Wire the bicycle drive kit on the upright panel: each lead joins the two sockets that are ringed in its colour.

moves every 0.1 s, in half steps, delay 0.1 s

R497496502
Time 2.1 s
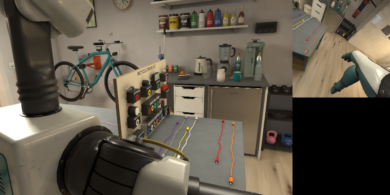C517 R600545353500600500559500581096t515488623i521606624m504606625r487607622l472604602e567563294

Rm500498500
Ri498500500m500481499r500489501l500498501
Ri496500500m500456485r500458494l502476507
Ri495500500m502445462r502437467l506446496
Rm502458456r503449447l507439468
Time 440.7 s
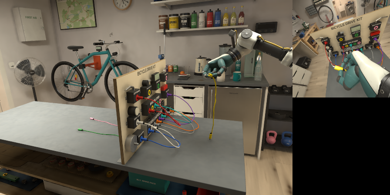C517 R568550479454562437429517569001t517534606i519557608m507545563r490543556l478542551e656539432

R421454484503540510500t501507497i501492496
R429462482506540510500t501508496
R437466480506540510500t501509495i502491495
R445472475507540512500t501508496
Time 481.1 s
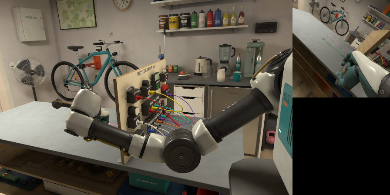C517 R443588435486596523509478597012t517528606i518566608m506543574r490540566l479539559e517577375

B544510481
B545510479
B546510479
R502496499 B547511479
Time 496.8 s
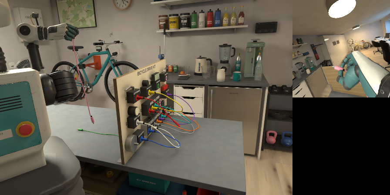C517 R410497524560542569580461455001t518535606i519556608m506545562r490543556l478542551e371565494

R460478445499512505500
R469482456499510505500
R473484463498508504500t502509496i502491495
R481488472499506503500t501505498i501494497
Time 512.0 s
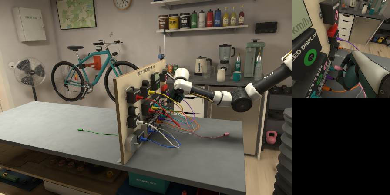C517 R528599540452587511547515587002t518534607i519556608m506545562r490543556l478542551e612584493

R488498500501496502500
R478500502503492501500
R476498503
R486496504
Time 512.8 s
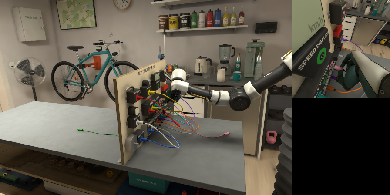C517 R524600541452587510544514589002t518534607i519556608m506545562r490543556l478542551e609581492

hold
R501494497
R499494498498502501500
R496494500
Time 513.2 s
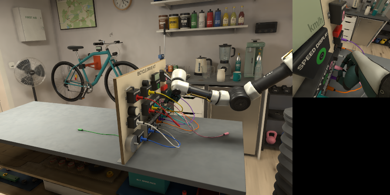C517 R524600541452587510544514588002t518534607i519556608m506545562r490543556l478542551e609581492

R492494502
R490494503
R490496503
Rt501506497
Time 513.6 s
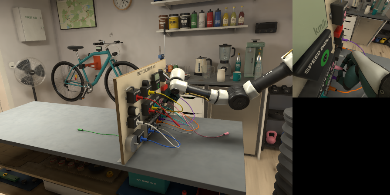C517 R522600541452587510545515588002t518534607i519556608m506545562r490543556l478542551e607580492

Rt501507497i501494497
Rt502508496i502493496
Rt502509496i502491495
Rt502510496
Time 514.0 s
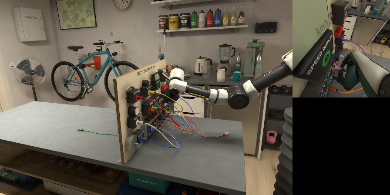C517 R522600542452587510545515588001t517534606i519556608m506545562r490543556l478542551e607579491

R497494499t502512494i502488493m500500501
R489492502t503519489i503482487r500500501l501499501
R481492504t504523486i505479484
R475490505i505478484
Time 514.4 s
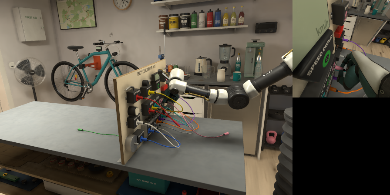C517 R522600542452587510545515588001t517535605i519556608m506545563r490543556l478542551e607579491

R474490504r500500499
R478490502t506522486l500501499
Rt505522486
R488494500
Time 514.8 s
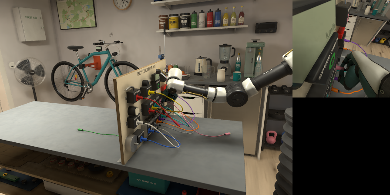C517 R520599543452587510546515588000t515536605i518557608m506545563r490543556l478541551e604576491

R496494500
R498494501
hold
hold
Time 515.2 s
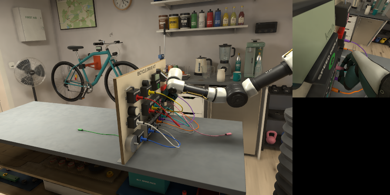C517 R520599543452587510545515588000t515537605i518557608m506545563r490543556l478542551e605577491

hold
hold
hold
hold
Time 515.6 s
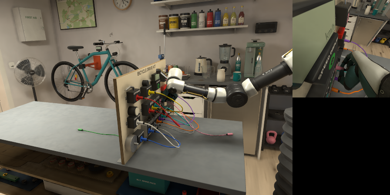C517 R520599543452587510545515588000t515536605i518557608m506545563r490543556l478542551e605577491

R497496499t506521486i505478484m500500499
R501496497t503511495i503488494
R504496495t500499500i500499500m500500501
R502494496t499498500i498502499m500500501
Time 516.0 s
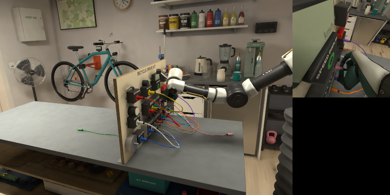C517 R520599543452587510546515588000t516536605i524557610m506545562r490543556l478542551e605577491

R501490497t498495501i494503498
Rt500493501i498507498m500499503r500499502l500498502
R507490496t501494501i498506499m500498506r500499504l500499503
R510488497t502498500m500498508r500497505l501498506
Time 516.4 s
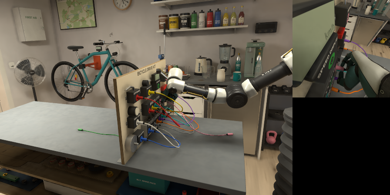C517 R520599542452587510545515588009t515530606i519563608m506545565r490542557l478541552e605577491

R511486498t502501500i499500500m500500506r500499506
R514478496m500500504r500500504l500500503
R520466495m500500503r500501503l500500502
R530448491500496500500t501500500r500500502l500500502
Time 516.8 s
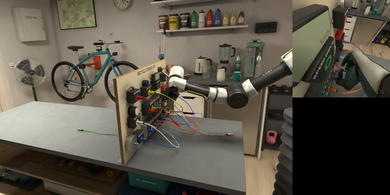C517 R522596542451587510545515588009t517530606i518565608m506543573r490541563l478540557e606578492

R539440488499490498500t501498500i500502500r500500502
R536452486500480496500t500498500
R528476485499468494500r500500501l500499501
R519494484499462494500
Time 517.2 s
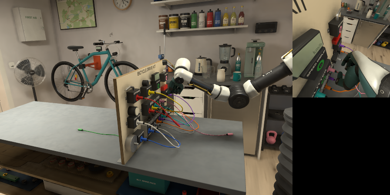C517 R528587540452588505537515592011t517528606i518566608m506543574r490541565l478540559e610580496

R515496486499460494500
R512498486499460494500
R511498487499460494500l501500500
R510500485499460494500
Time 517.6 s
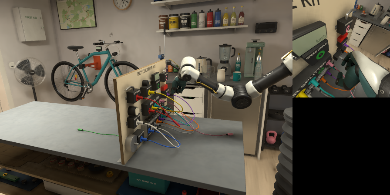C517 R531587537457590492511515598012t517528606i518566608m506543574r490541566l478539560e616583502

R510500485499460494500
R511500484499458494500
R511500484499460494500
R509502483498460492500
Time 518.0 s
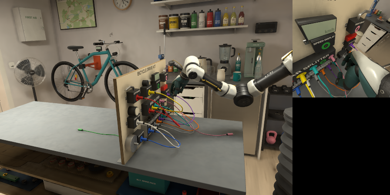C517 R533588534465591480485516598012t517528606i518566608m506543574r490541566l479539560e622583509

R509504483499460494500
R510504485499460494500
R511504484497460495500
R510502482497460495500
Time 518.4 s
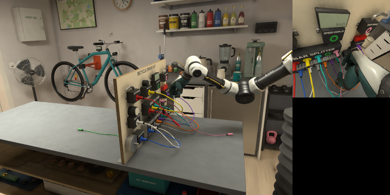C517 R535590531476593471460518590012t517528606i518566608m506543574r490541566l479539560e627581515

R510502482497460495500
R511504484499460494500
R511504484500460496500
R513506483498460497500
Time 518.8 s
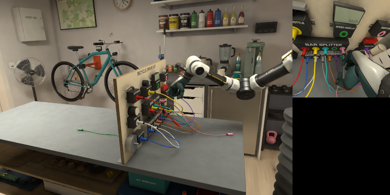C517 R537591527489593465437521575012t517528606i518566608m506543574r490541566l479539560e631578521

R516504484498460497500
R517504485498458497500
R519506484498458497500
R519506484496460498500
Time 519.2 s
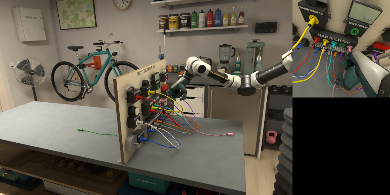C517 R540593525502593462420524555012t517528606i518566608m506543574r490541566l479539560e635574526

R520506483496460498500
R523508484496460498500
R523508484496460498500
R526506485497460499500
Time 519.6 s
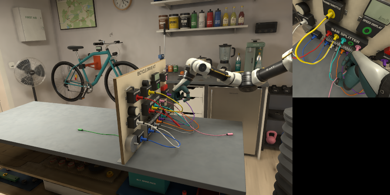C517 R545595522514592462408526530012t517528606i518566608m506543574r490541566l479539560e638571530

R527506484497460499500
R530508484497460499500
R530508484495460499500
R531510486496460500500
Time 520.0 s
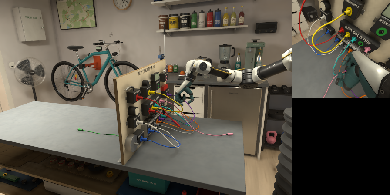C517 R551597519525591466404527503012t517528606i518566608m506543574r490541566l479539560e640567534

R531508486496460500500
R533510485496460500500
R536510486496460500500
R538510486496460500500
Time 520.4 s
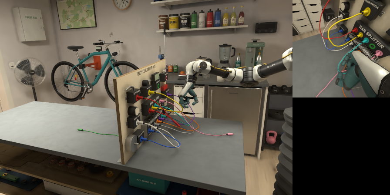C517 R557599517533590471407527476012t517528606i518566608m506543574r490541566l479539560e642565536

R538508486496460500500
R539510488494460501500
R541512487494460501500
R542510489494460501500
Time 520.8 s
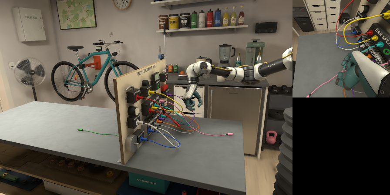C517 R565602515540589478417525451012t517528606i518566608m506543574r490541566l479539560e644563537

R544510488494460501500
R545510489494460501500
R543510490492460502500
R545510489492460502500
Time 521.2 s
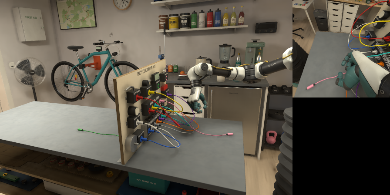C517 R573605513543589486433521429012t517528606i518566608m506543574r490541566l479539560e646562539

R545510489492460502500
R546510491494460501500
R547510493492460502500
R547510493492460502500
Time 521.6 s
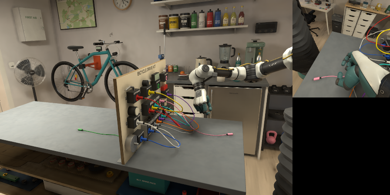C517 R582607512545589493455516412012t517528606i518566608m506543574r490541566l479539560e648561540

R547508493492460502500
R545508494492460502500
R545508494492460502500
R545508494492462502500
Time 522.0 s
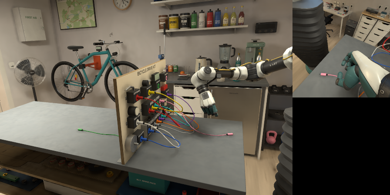C517 R591610512544590501480510402012t517528606i518566608m506543574r490541566l479539560e650560540

R544508495492464502500
R536506497494468501500
R528504497494474501500
R521502497496480500500
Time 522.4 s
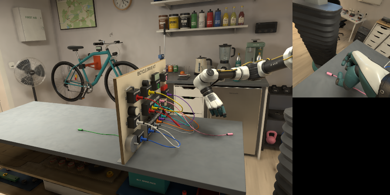C517 R599612512541591506504505400012t517528606i518566608m506543574r490541566l479539560e652559541

R517502497496486500500
R510500497497492499500
hold
hold
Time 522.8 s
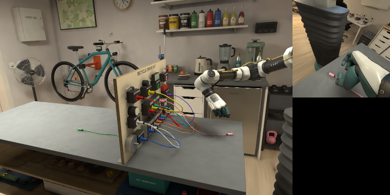C517 R602613511541591507513502401012t517528606i518566608m506543574r490541566l479539560e653559541

hold
hold
hold
R499498498
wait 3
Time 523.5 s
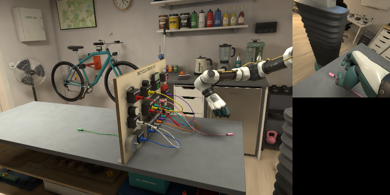C517 R601613511541591507512502401012t517528606i518566608m506543574r490541566l479539560e653560541

R502502499
R502516499e501516502
R501534497e498532501
R501550497e498548501
R499548498e498544501
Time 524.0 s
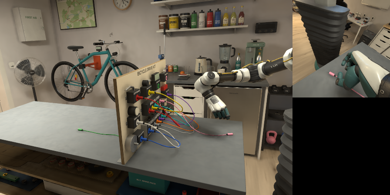C517 R602616511541591508512503401012t517528606i518566608m506543574r490541566l479539560e653563541

R499542498e498536504
R499532498e496522509
R501514497e496504512
hold
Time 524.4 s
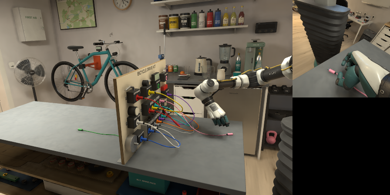C517 R601626511541591507512502401012t517528606i518566608m506543574r490541566l479539560e653570542

hold
hold
hold
hold
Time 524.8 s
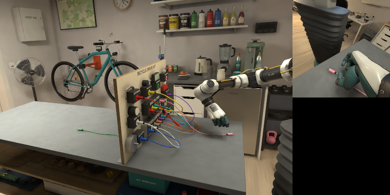C517 R601626511541591508513503401012t517528606i518566608m506543574r490541566l479539560e652569543

R491498501501504497500
R483496503500508496500
R476496503499512494500
R478496502498512492500
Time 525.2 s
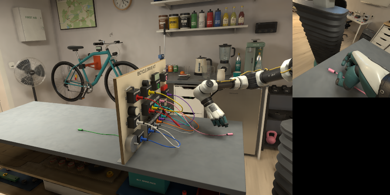C517 R600626512542590506510502401012t517528606i518566608m506543574r490541566l479539560e652573541

R478496499498510492500
R483496499498508492500
R489496497
R498498497501502497500
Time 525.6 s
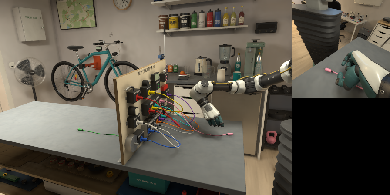C517 R596626512547588501503500400012t517528606i518566608m506543574r490541566l479539560e648580537

hold
hold
hold
R520514498
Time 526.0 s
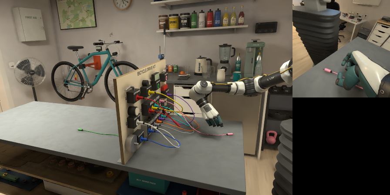C517 R595626512548587501502500400012t517528606i518566608m506543574r490541566l479539560e647581537

R542532496500498500500
R561546496
R561546496
R545546497
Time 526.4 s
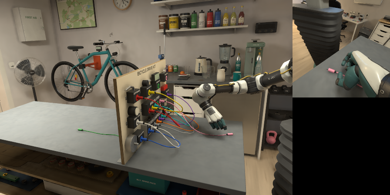C517 R602631512549587502503500400012t517528606i518566608m506543574r490541566l479539560e652577539

R521542497
R507534496500498500500
R501526497
R499516498
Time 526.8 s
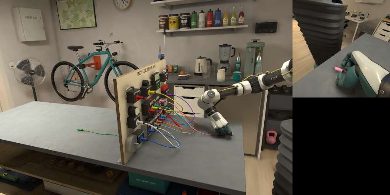C517 R608640511549587502503500400012t517528606i518566608m506543574r490541566l479539560e657578540

R500510500
R502504499
hold
hold
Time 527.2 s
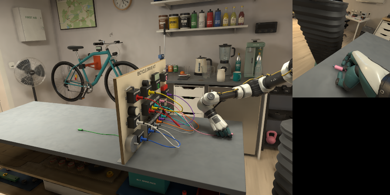C517 R608642512549587502504500400012t517528606i518566607m506543574r490541566l479539560e657582538

Rt500504501i500495501
hold
hold
Rt499503500i500495500
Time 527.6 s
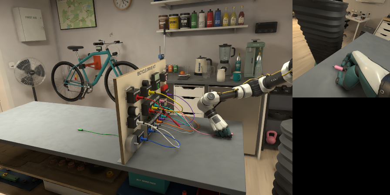C517 R608642511548587502504500400007t518531606i518563608m506543574r490541566l479539560e657582538

Ri500495500
Ri500495500
Rt499503500i500495500
Ri500500501
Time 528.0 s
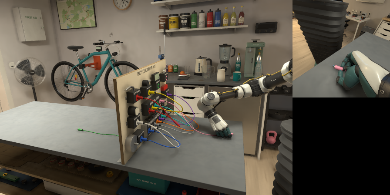C517 R608642512548587502504500400003t518533606i518558608m506543574r490541566l479539560e657582538

Rt499500499i500499499
Rt500502498i501497498m500500498r500500498l500500498
Rt500504497i501495497m500500497r500500497
Rt500505498i501495498m500500497l501500497
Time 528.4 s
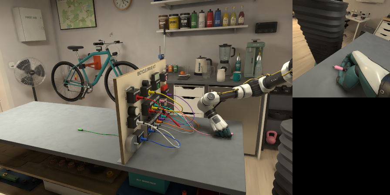C517 R608643512548587502504500400001t518534605i519557607m506543573r490541565l479539559e657582538

Ri501495499m500500497r500500497
Rt500504499m500500497r500500497l501501497
hold
Ri500495498m500500497r500500497l500500498
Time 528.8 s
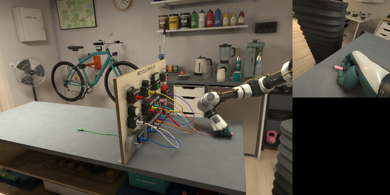C517 R608643511548587502504500400001t518535605i519557607m507543569r490541561l479540555e657582538

Rm500500497l500500498
hold
R500496500t501507497i502492497m500500497r500501498l500501498
R499490498t501509496i502491496
